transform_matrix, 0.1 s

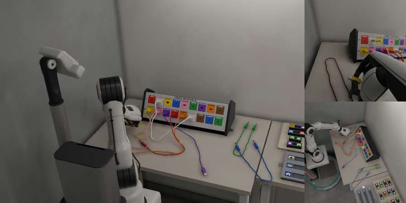R 573 244 36, 20 32 -93, 83 -55 0, 1, tips 24 50 154, 26 80 157, 9 64 89, -15 61 80, -31 59 72. Base. Camera -968 -630 1178, 79 36 -50, 38 -92 -7
matrix: 0.513 0.834 0.203 0.573 0.772 -0.551 0.315 0.244 0.375 -0.005 -0.927 0.036; gripper: 0.001; thumb: 0.024 0.050 0.154; index: 0.026 0.080 0.157; middle: 0.009 0.064 0.089; ring: -0.015 0.061 0.080; little: -0.031 0.059 0.072
base: 0.000 0.000 0.000

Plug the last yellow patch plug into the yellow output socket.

matrix: 0.505 0.839 0.204 0.575 0.776 -0.544 0.319 0.244 0.379 -0.003 -0.926 0.035; gripper: 0.000; thumb: 0.026 0.061 0.149; index: 0.028 0.069 0.151; ring: -0.015 0.060 0.080; little: -0.030 0.059 0.072
